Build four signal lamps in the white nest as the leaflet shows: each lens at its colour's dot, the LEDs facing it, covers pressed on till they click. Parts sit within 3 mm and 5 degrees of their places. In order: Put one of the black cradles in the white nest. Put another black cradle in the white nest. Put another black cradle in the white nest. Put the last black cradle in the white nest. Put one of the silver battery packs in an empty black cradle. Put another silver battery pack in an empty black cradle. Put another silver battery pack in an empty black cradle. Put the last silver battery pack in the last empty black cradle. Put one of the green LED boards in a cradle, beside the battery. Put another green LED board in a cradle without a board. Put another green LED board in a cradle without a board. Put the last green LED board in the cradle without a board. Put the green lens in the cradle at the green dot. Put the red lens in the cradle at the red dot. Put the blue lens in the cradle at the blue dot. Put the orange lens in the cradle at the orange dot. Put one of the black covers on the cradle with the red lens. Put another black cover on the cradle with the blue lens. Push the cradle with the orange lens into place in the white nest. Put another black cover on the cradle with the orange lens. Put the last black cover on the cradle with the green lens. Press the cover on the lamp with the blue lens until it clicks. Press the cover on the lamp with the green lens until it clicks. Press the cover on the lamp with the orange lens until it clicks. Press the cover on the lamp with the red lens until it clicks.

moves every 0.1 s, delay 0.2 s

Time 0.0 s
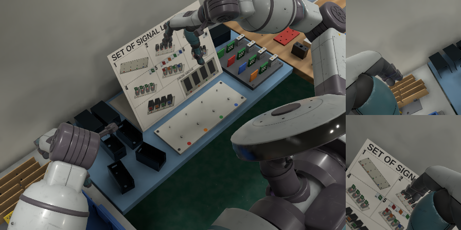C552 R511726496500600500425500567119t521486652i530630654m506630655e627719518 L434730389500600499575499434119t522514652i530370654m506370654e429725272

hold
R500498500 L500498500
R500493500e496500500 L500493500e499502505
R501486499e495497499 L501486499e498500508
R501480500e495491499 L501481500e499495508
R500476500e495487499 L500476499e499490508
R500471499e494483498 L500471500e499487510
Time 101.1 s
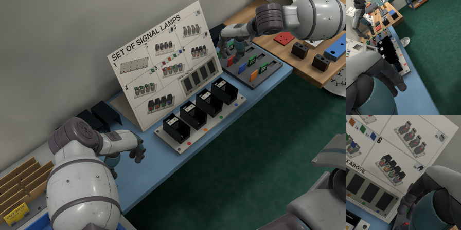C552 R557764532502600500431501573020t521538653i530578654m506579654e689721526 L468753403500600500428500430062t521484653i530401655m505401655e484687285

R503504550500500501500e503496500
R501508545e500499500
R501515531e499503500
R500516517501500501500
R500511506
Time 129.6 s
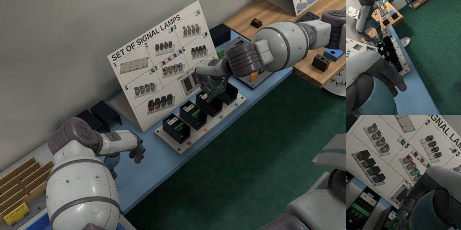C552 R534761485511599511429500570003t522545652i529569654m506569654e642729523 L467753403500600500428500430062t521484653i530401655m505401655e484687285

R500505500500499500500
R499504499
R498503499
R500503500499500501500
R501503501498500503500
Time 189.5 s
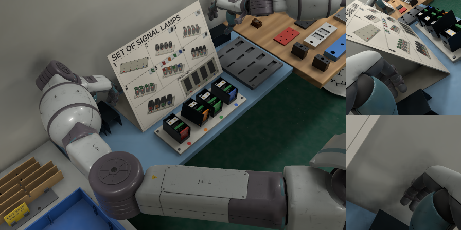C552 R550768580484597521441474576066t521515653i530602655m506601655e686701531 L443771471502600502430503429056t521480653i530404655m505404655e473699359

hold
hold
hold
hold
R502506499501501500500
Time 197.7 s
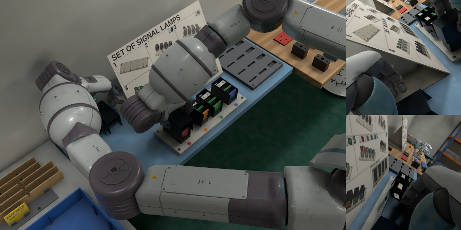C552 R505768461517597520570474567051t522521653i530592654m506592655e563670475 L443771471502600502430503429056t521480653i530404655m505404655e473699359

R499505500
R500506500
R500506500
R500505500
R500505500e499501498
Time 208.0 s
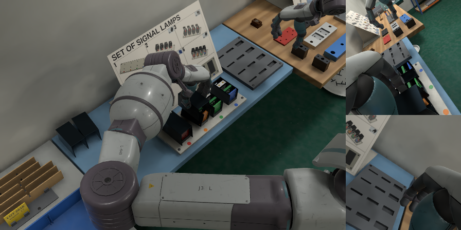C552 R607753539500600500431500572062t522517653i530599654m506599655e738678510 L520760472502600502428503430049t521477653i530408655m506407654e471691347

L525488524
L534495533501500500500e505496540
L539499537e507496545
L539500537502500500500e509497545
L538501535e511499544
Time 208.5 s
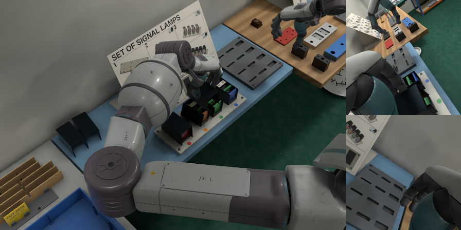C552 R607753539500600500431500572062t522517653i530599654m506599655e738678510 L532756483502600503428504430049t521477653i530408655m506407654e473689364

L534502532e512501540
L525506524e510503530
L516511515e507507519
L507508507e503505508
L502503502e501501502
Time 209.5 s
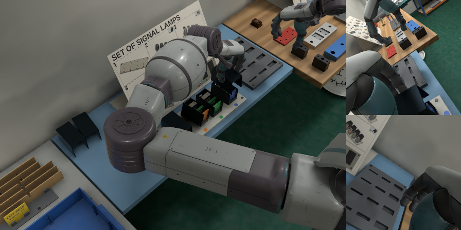C552 R607753539500600500431500572062t522517653i530599654m506599655e738677510 L550759501502600505428505430049t521477653i530408655m506407654e478690383

L498505501
L498505501
L499505500
L500506500
L500506500
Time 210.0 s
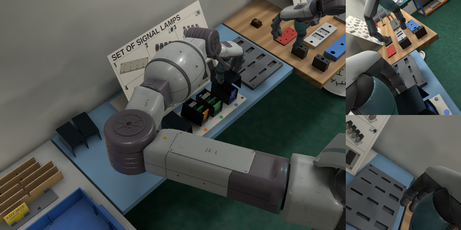C552 R607753539500600500431500572062t522517653i530599654m506599655e738677510 L550761501503600505428505431049t521477653i530408655m506407654e478692382

L500506500
L500505500
L500505500
L500505500
L500505500
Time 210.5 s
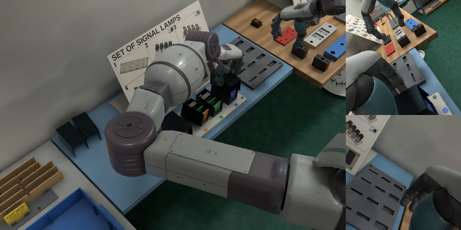C552 R607753539500600500431500572062t522517653i530599654m506599655e738677510 L550764501503600504428505430049t521477653i530408655m506407654e479694382

L500505500
L500506500
L500506500
L500505500e500500500
L500505500e500499500
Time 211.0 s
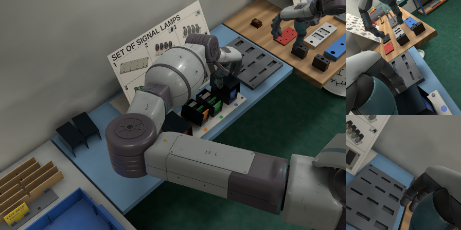C552 R607753539500600500431500572062t522517653i530599654m506599655e738677510 L550767501503600504428505431049t521477653i530408655m506407654e479696383

L500505500
L500506500
L500506500
L500505500
L500505500
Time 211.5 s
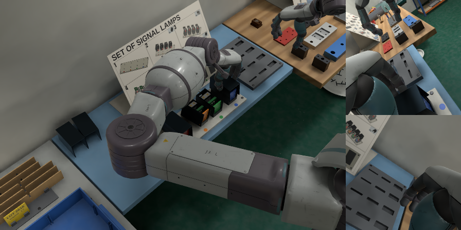C552 R607753539500600500431500572062t522517653i530599654m506599655e738677510 L550770501503600504428505431049t521477653i530408655m506407654e479697383

L500505500
L500505500
L500505500
L500506500
L500506500
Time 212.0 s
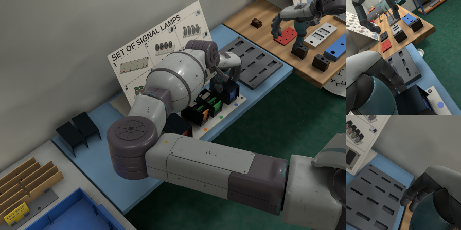C552 R607753539500600500431500572062t522517653i530599654m506599655e738677510 L550773501503600505428505431049t521477653i530408655m506407654e479699383

L500505500
L500503500
hold
hold
Lt501486498i500509499m499504499
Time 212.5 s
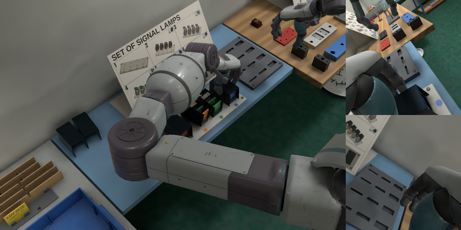C552 R607753539500600500431500572062t522517653i530599654m506599655e738677510 L550776501503600504428505431049t521477653i530408655m506407654e480700383

Lt500495500i500503500m500501500
Lt500501500i500499500m501500500
Lm501499500
Li500499500
Lt500501500i500499500m500499500
Lt500503500i500497500m500497500
Lt500505500i500495500m500495500
Lt500503500m500497500
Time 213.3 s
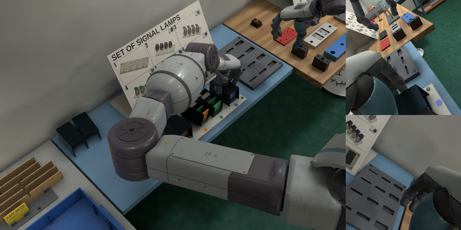C552 R607753539500600500431500572062t522517653i530599654m506599655e738677510 L550776501503600504428505431053t521479653i530406655m506405655e480700383

Li500498500
L500498500t500497500i500503500m500502500
L498486498t500495500i500502500m500501500e497490497
L495474495t501490499i500505499m500503499e495484493
L482472484499500500500t500499500i500502500m500501500e491484480
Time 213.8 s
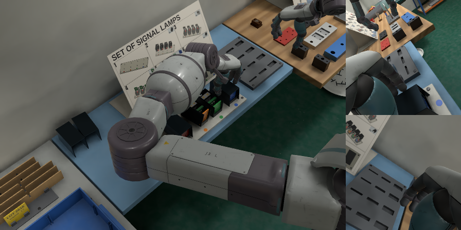C552 R607753539500600500431500572062t522517653i530599654m506599655e738677510 L550775501503600505428505431060t521482653i530402655m506402655e480700383

L470479473498500501500i500499500e488488468
L460489466i500499500e487493459
L459496464498500501500t500502500e489497458
L459503465e491499459
L464509468498500501500e494503464
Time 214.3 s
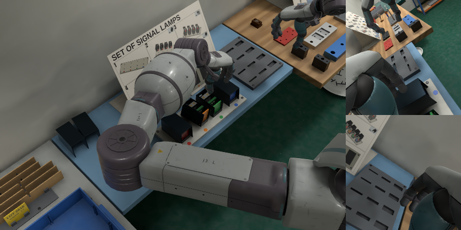C552 R607753539500600500431500572062t522517653i530599654m506599655e739678509 L538764491502600503428504430054t521479653i530404654m506404655e474693370

L473514476e497505475
L484516486498500500500
L493512494
L498505498
hold
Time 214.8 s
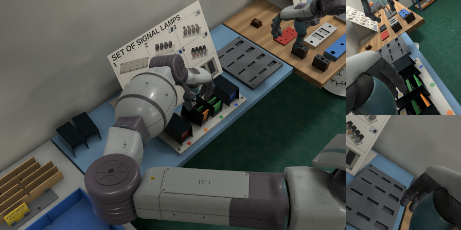C552 R607753539500600500431500572062t522517653i530599654m506599655e739678509 L522769476501600501428501430055t521480653i530405654m506404655e472695354

hold
L500500500500500501500
L500502501
L500503501499500501500
L500505500
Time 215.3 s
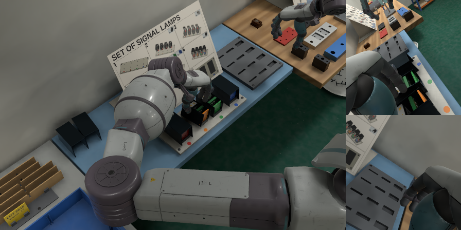C552 R607753539500600500431500572062t522517653i530599654m506599655e738678510 L522770476500600500428500430055t521480653i530405654m506404655e472695354

L500505499
L500506498
L500505499
L500505499
L500504500
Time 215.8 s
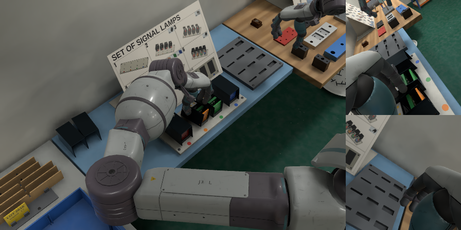C552 R607753539500600500431500572062t522517653i530599654m506599655e738678510 L522773475500600499428499430055t521480653i530405654m506404655e472696354

L499503499
L498502497
L497502496
L496502496
L496502497m500501500
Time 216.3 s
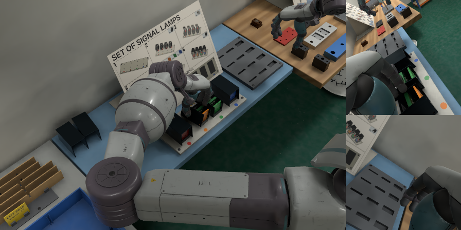C552 R607753539500600500431500572062t522517653i530599654m506599655e738678510 L521774475500600500428499430056t521480653i530404654m506404655e472697353

L496503497
L496503496i500504501m499502500
L500500500500500500500
Li500506500
hold
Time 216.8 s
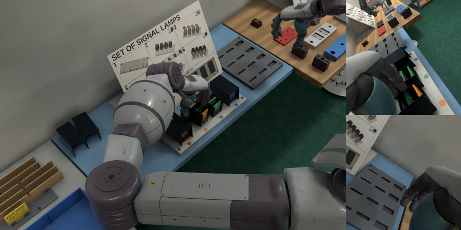C552 R607753539500600500431500572062t522517653i530599654m506599655e738678509 L520774474500600500428500430058t521480653i530401655m506403655e472697351

L499502500
Li500504500m501500500
hold
hold
L498502498i500504499
L497501497499501501500
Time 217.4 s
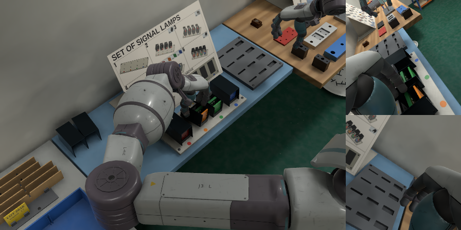C552 R607753539500600500431500572062t522517653i530599654m506599655e738678510 L520773474501600501429501430055t521480653i530404655m506405655e472697352

L496500496
L496499497499500501500i500502500
L496499497i500501500
L496498497i500498500
L499498498i500497500
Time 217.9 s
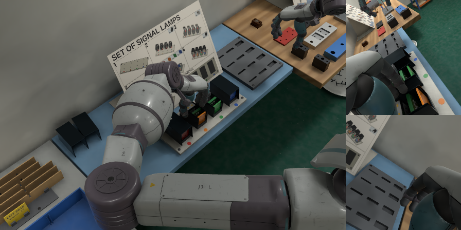C552 R607753539500600500431500572062t522517653i530599654m506599655e738678510 L519773473500600500428500430053t521480653i530407654m506405655e471697351

L503499500
L505500501
L505502501
L505503501
L505504501
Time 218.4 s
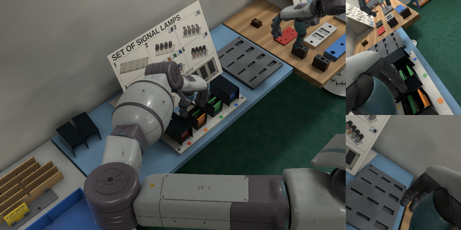C552 R607753539500600500431500572062t522517653i530599654m506599655e738678510 L519772472499600499428499430055t521480653i530405654m506405655e471697351

L503505500
L502505499
L500505499
L500503500
hold
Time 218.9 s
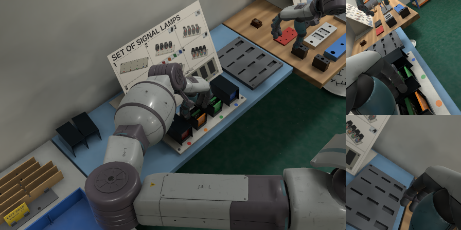C552 R607753539500600500431500572062t522517653i530599654m506599655e738678510 L521775472500600499428499430055t521480653i530405654m506405655e472698351

L500500500
hold
hold
L499488500e499491499
L495476497t500502500i500498501m500498500e498485495
L482472490501501501500t500503500i500497501m500497500e497485483
